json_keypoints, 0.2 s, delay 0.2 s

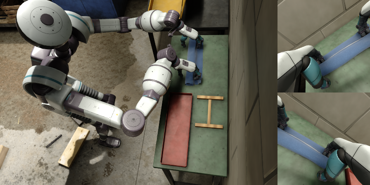R 754 137 842, -3 -1 -100, 100 -3 -3, 67, tips 22 16 153, 30 103 155, 5 104 154. L 753 379 842, -2 0 -100, -100 2 2, 69, tips 21 -15 153, 30 -105 155, 6 -105 155. Base. Camera 873 -739 2190, -26 46 -85, 96 17 -21
{"right": {"points": [756.9, 137.7, 961.6, 710.4, 138.3, 842.8, 797.3, 135.6, 840.5], "thumb": [21.5, 15.9, 153.2], "index": [30.1, 102.7, 154.5], "middle": [5.5, 103.7, 154.3]}, "left": {"points": [755.9, 379.1, 961.8, 708.8, 379.7, 842.8, 797.7, 378.1, 840.9], "thumb": [21.5, -15.3, 153.4], "index": [30.0, -104.7, 154.8], "middle": [5.6, -104.6, 154.7]}, "base": [0.0, 0.0, 0.000]}

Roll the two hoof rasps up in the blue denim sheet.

{"right": {"points": [690.3, 139.3, 959.6, 647.4, 138.7, 840.8, 725.7, 136.9, 838.4], "thumb": [21.5, 20.0, 153.2], "index": [30.1, 99.3, 154.5], "middle": [5.5, 100.6, 154.4]}, "left": {"points": [690.3, 379.1, 960.8, 646.3, 379.2, 842.2, 726.4, 378.4, 839.5], "thumb": [21.5, -18.5, 153.4], "index": [30.0, -99.1, 154.8], "middle": [5.6, -98.1, 154.7]}, "base": [0.0, -0.1, 0.000]}
